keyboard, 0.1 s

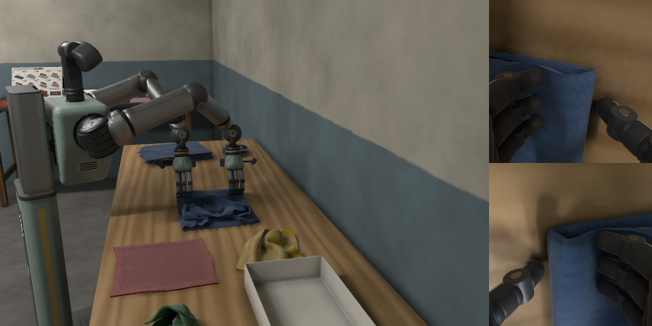R -41 650 1756, 4 97 -22, 20 -23 -95, 45, tips 0 -32 145, 23 31 146, 0 31 146, -23 30 146. L -246 648 1724, 5 97 -22, -20 23 95, 45, tips 0 32 145, 23 -31 146, 0 -31 146, -23 -31 147. Base. Camera 674, 0 29 96, 100 0 0

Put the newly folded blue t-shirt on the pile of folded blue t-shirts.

R> a1 f1 L> f1 s1
